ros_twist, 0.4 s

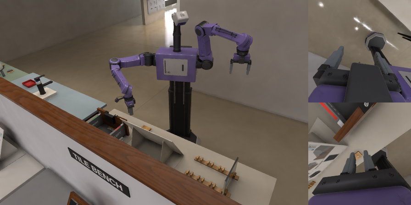R 500 -285 176, 0 0 -100, -79 -61 0, 26. L 345 465 498, 0 0 -100, 0 -100 0, 94. Base. Camera 1714 300 1157, -79 -25 -56, -26 96 -6

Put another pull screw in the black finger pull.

right_twist: {linear: {x: -0.034, y: 0.091, z: -0.103}, angular: {x: 0.01, y: -0.02, z: 1.45}}
right_gripper: {position: 0.026}
left_twist: {linear: {x: 0.000, y: 0.000, z: 0.000}, angular: {x: 0.00, y: 0.00, z: 0.00}}
left_gripper: {position: 0.094}
cmd_vel: {linear: {x: 0.000, y: 0.000}, angular: {z: 0.000}}
